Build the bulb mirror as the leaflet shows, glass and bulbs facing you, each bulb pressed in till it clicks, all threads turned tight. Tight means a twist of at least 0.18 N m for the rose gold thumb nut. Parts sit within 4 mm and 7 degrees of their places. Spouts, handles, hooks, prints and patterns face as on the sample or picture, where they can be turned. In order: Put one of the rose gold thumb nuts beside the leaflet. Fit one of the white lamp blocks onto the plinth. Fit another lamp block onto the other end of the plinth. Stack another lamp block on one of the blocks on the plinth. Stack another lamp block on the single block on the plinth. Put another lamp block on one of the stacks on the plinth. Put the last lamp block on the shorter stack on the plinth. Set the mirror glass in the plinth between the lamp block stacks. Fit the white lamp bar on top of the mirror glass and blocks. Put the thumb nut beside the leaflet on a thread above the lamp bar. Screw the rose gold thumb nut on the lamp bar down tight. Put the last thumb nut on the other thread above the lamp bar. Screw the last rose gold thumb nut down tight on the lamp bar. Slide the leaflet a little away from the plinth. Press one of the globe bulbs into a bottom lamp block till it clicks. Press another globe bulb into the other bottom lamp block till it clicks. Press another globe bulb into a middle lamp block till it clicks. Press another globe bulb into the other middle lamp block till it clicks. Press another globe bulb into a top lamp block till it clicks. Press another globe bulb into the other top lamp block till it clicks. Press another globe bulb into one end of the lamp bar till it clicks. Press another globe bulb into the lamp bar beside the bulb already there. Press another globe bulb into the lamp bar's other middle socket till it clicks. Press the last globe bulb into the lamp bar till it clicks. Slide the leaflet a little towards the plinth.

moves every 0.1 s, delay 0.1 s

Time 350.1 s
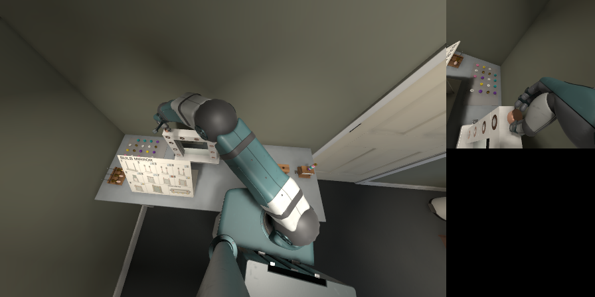C562 R417670372500600500427501568029t510521625i521564625m504565625e494570305 E512562

R506499487t506510499
R517499499500501500500t501502500
R522499510500503500500t499499500
R522500518500505500500m500494498
R519501520499505500500m500490497
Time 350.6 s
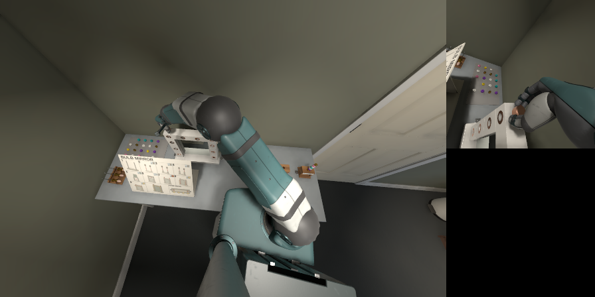C562 R422670371500600501428499569026t516530624i522569626m504572628e497565303 E512562

R510501519i499493499m500491497
R498501515t499500500i499492498m500498499
R494500509i500497499m500501500
Ri499500500
R500499500i500501501
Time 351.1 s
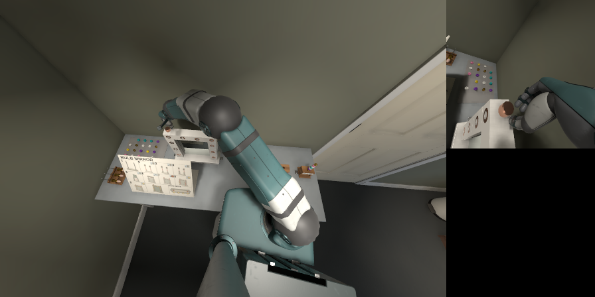C562 R423670378500600500431500572020t515529624i521563625m504564625e498569307 E512562

hold
hold
R498500499
R491500494500498500500
R484500488500496500500
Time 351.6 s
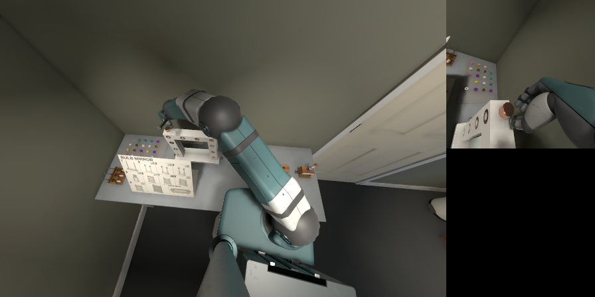C562 R422670377500600500430500571021t513528624i521564626m504564625e496569306 E512562

R482500483500496500500
R482500479500496500500t508503500
R492500480t511508500
R505500486t508510499
R517499498500502500500t501503500
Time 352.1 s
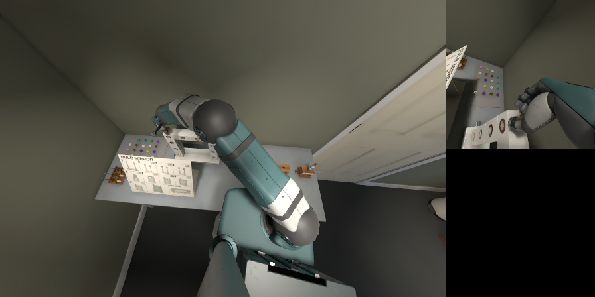C562 R418670368500600500426500567021t517529624i521564626m504565625e496567303 E512562

R521499509500503500500t498500500
R522500518500504500500
R520501520500505500500m499490498
R511501519i499494498m499491498
R496500514i499492498m500498500
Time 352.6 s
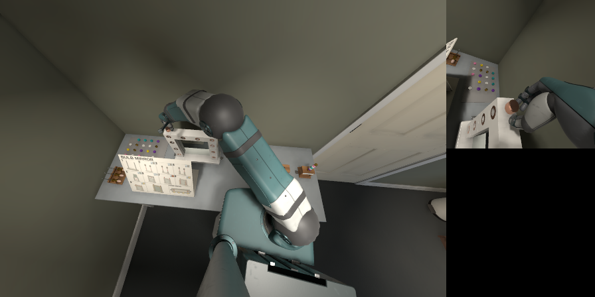C562 R425670375500600500430500572023t515529624i521569627m504565625e498566305 E512562

R484500503500499499500m500501500
R480500492500497499500i500499500
R481499483500496500500i500501500
R484499478500496501500t508504500
R492499480t511509499
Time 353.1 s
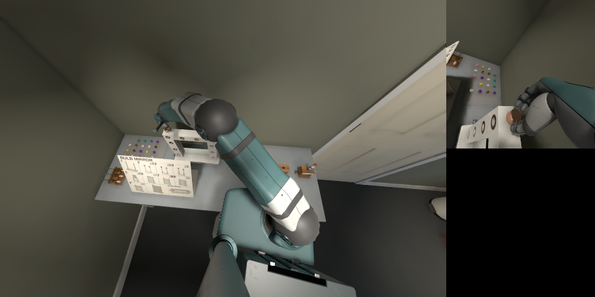C562 R417670372500600499427501568028t507521625i521564625m504565625e494569305 E512562

R504500486500499500500t509510498
R516500498500501500500t502503499
R522499510500503500500t499499500
R523500518500505500500t497498501
R520500521500505500500m499489497
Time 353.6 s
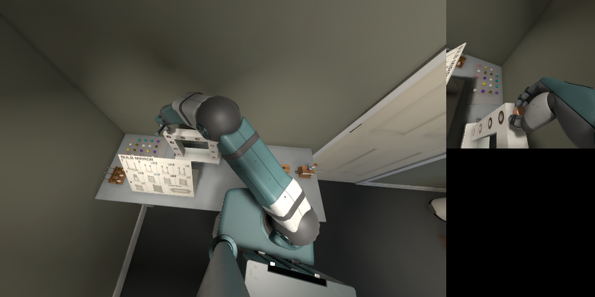C562 R422670370500600500428500569025t517530624i522567626m504573627e497565303 E512562

R512500520m500490497
R498500515i499491499m500497499
R485500504500499500500i500496500m500501501
R480501492500497500500i500499500m500502501
R481499483500496500500i500501500
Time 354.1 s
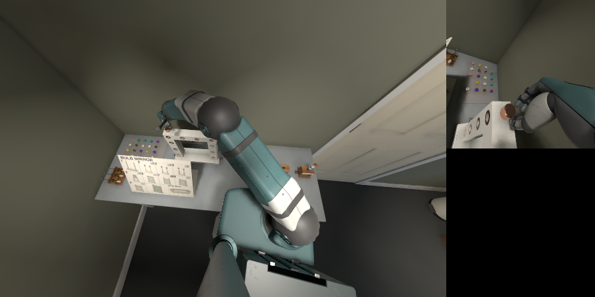C562 R421670376500600500429500571022t511526625i521563625m504564625e497569306 E512562

R483499478500496500500t507504500
R492499479500497500500t512508499
R504499485t509510499
R516499498500502501500t502503499
R522499510500504501500t499500500
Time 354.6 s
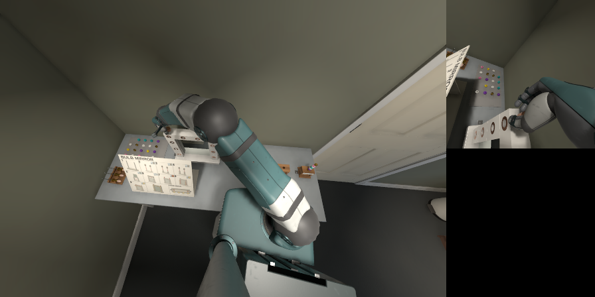C562 R419670368500600500426500567020t517530624i521564625m504566626e496567303 E512562

R523500519500505500500
R522501523499505499500m499490497
R513501522t499499500m500489496
R499499516500501500500i499492498m500496498
R485499503501499500500m500501500
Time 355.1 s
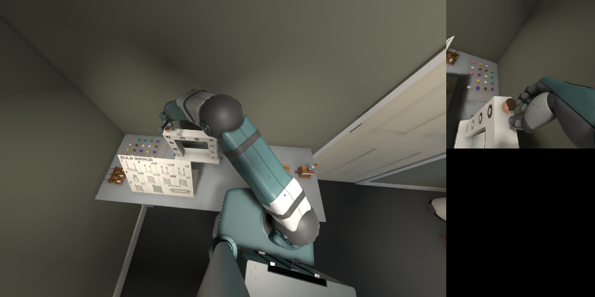C562 R424670376500600500430500572020t516529624i521566626m504563624e497567305 E512562

R480501491500497500500i500499500
R481500483500496500500m500502501
R483500479500496500500t508504501i500501501
R492499480t511509500
R504500485t508510499
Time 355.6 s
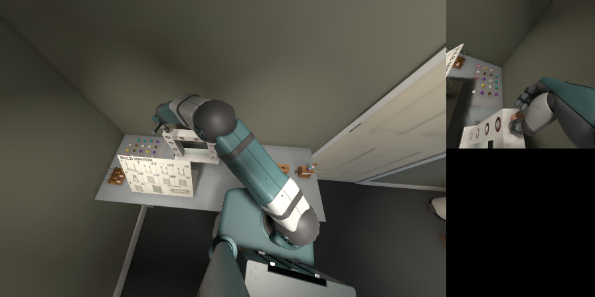C562 R416670370500600500426500567025t513525625i521565626m504565625e494569304 E512562

R517500498500501500500t502503499
R522499510500503500500t499499500
R522500519500505500500
R521501522500505500500m499489497
R512500521t499499500i499496499m499489497
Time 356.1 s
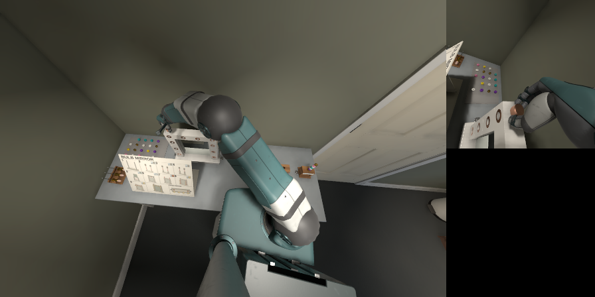C562 R424670372500600500429500570026t516529624i523571627m504569626e498565304 E512562

R498499516i498492498m500497499
R486499504500499500500m500501500
R480501491500497500500i500499500
R481500483500496500500
R483500478500496500500t508504500
